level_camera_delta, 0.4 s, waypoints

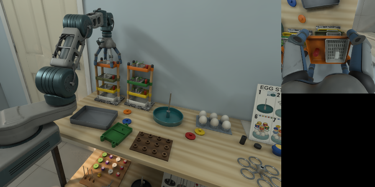R -207 243 1003, 0 100 1, -43 -1 90, 152, tips 0 -86 159, 85 0 159, 0 85 159, -85 0 159. Base. Camera 529, 2 42 91, 100 -4 0

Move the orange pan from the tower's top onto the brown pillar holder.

R499502501500500500478t500508501i490500501m500490501r510500501 B500500500
